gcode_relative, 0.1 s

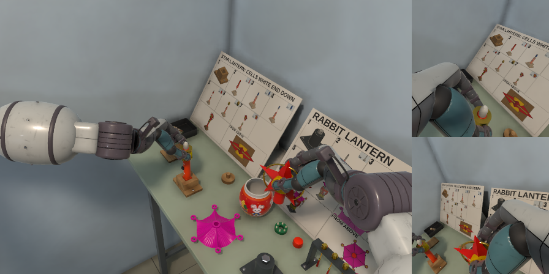R 678 -193 272, 3 71 -70, 100 -5 0, 28, tips 22 32 153, 30 80 155, 6 80 154. L 769 128 152, 43 -55 -72, -79 -61 0, 21, tips 22 -29 153, 23 -84 155, 9 -55 78. Base. Camera 156 -290 770, 69 39 -61, 49 -87 0

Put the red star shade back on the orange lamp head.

T1 G91 G1 X5.9 Y19.5 Z0.1 A-0.2 B0.0 C-1.6 S12.7
T2 G91 G1 X0.0 Y0.0 Z0.0 A0.0 B0.0 C0.2 S23.5
T2 M100 (thumb) 0.0 2.8 0.0
T2 M100 (index) -0.5 -1.8 0.0
